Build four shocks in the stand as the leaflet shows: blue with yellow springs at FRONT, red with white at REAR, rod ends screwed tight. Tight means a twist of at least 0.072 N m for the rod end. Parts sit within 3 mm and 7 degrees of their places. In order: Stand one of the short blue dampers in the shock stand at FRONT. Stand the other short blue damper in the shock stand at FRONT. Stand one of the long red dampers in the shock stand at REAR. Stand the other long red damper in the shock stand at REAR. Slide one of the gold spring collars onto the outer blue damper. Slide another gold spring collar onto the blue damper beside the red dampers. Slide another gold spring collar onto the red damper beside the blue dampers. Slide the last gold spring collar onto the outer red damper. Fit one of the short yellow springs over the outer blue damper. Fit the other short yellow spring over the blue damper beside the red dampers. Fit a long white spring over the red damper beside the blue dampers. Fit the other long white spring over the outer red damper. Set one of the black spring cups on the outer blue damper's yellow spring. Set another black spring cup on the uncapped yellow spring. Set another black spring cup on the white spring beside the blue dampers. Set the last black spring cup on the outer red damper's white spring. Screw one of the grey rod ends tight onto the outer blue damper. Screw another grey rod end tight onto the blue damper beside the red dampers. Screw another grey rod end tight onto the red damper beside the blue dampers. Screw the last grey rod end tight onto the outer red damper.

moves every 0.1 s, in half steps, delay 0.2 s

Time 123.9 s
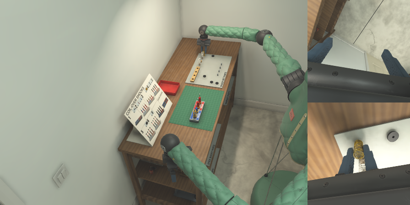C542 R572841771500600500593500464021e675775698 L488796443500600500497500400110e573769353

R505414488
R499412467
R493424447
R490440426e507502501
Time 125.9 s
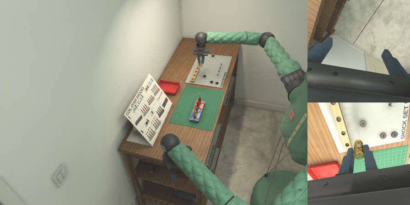C542 R555811687500600501593500464021e679779698 L488796443500600500497500400110e573769353

R479492390
R479494392e443420490
R479492390
R480494391
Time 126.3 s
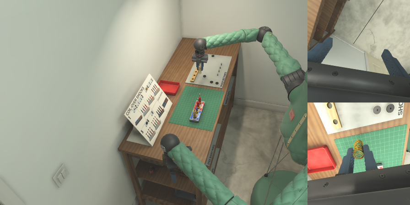C542 R550810664500600501593500464021e672766697 L488796443500600500497500400110e573769353

R479490390
R480492388e420418471
R480492391e418424467
R479492390e415424461
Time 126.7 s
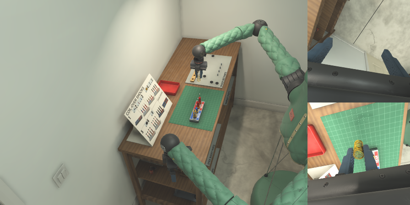C542 R545809641500600500593500464021e660749694 L488796443500600500497500400110e573769353

R479492392e411428456
R482494401e419438457
R484494410e424448456
R485494422e429456457
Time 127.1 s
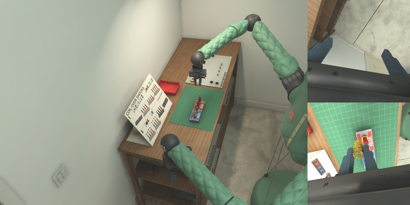C542 R540808617500600501593500464021e644734687 L488796443500600500497500400110e573769353

R486498430e433462458
R489504436e436470461
R491512440e437478462
R492520454e445490469
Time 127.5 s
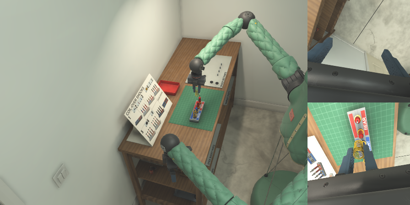C542 R536807600500600500593500464021e632724679 L488796443500600500497500400110e573769353

R496526471
R499516486
hold
hold
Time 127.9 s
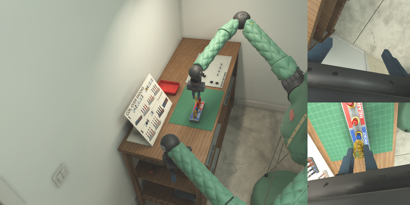C542 R534812590500600500593500464021e623722674 L488796443500600500497500400110e573769353

hold
R503512500
R502528501
R502538501
